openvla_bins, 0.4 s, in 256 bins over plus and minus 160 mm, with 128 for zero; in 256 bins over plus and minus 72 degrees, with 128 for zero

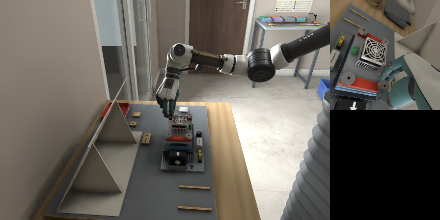R 25 12 963, 3 85 52, -38 49 -79, 15, tips 15 32 124, 24 61 125, 6 63 125, -10 43 56, -22 42 51. Base. Camera 1466, -2 -85 -52

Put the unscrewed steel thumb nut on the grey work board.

128 125 127 128 128 128 2 128 128 128 128 128 128 128 128 128 128 128 128 128 128 128 128 128 128
